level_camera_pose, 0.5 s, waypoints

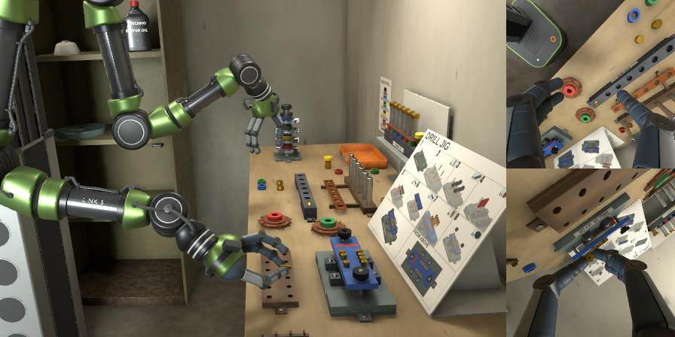R 34 443 815, 89 35 29, -7 -53 85, 14, tips 0 -12 146, 12 12 147, -12 28 146. L 28 330 1336, 0 100 0, 75 0 66, 78, tips 0 48 146, 12 -47 147, -12 -47 147. Base. Camera 531, -1 29 96, 100 4 0
R508611454589535529493447585014t500500500i500500500m500500500 L507582584500600500575500566078t500500500i500500500m500500500 B500500500

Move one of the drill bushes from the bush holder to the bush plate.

R519606458545570555467457584000t500503499i500494498 L507582584501600500575500566079
